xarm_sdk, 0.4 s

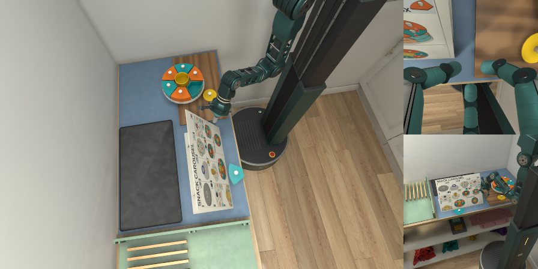R 352 129 123, 12 -15 -98, -50 -86 7, 31, tips 0 -23 152, 21 12 153, -21 12 152. Base. Camera 440 620 1117, 0 -37 -93, -99 15 -6
arm.set_servo_cartesian([352.3, 128.9, 123.4, 176.0, -10.5, -29.4])
arm.set_gripper_position(179)
arm.move_thumb(0.0, -23.3, 152.2)
arm.move_index(21.0, 12.1, 152.9)
arm.move_middle(-20.7, 12.0, 152.2)
base.move(0.0, 0.0, 0.0)

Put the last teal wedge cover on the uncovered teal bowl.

arm.set_servo_cartesian([338.2, 201.7, 113.0, 174.3, -8.4, -11.4])
arm.set_gripper_position(180)
arm.move_thumb(0.0, -22.8, 152.2)
arm.move_index(21.0, 12.4, 152.9)
arm.move_middle(-20.9, 12.2, 152.5)
